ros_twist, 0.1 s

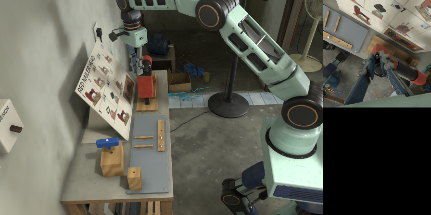R 596 -268 214, 0 -1 -100, 83 -56 0, 15. Base. Camera 293 633 783, 17 -75 -64, -98 -19 -4

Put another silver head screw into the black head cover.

twist: {linear: {x: 0.000, y: 0.000, z: 0.000}, angular: {x: 0.00, y: 0.00, z: 0.00}}
gripper: {position: 0.017}
cmd_vel: {linear: {x: 0.000, y: 0.000}, angular: {z: 0.00}}
